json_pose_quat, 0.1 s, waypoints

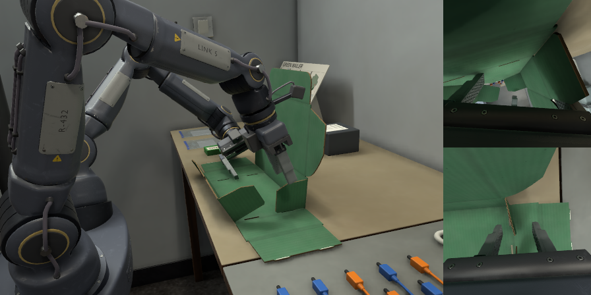R 516 -151 907, 36 0 -93, -1 -100 0, 50. L 539 103 838, 17 -88 -44, 93 0 37, 110. Base. Camera 233 -767 1173, 23 93 -29, 96 -27 -8
{"right": {"position": [0.516, -0.151, 0.907], "rotation": [0.001, 0.983, -0.005, 0.182], "gripper": 0.050}, "left": {"position": [0.539, 0.103, 0.838], "rotation": [0.469, 0.666, 0.527, -0.242], "gripper": 0.110}, "base": [0.000, 0.000, 0.000]}

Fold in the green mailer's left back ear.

{"right": {"position": [0.471, -0.132, 0.875], "rotation": [0.001, 0.957, -0.004, 0.292]}, "left": {"position": [0.537, 0.103, 0.829], "rotation": [0.472, 0.670, 0.527, -0.227], "gripper": 0.107}}
